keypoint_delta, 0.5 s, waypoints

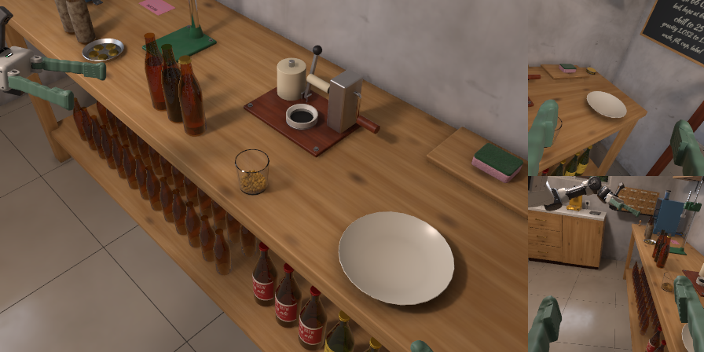R 107 541 200, -65 20 73, 67 -30 68, 124. L -338 547 777, 97 16 -18, -14 -24 -96, 124. Camera 904, -2 71 70, 100 2 0

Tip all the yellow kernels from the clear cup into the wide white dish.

L522510502505511507494506509
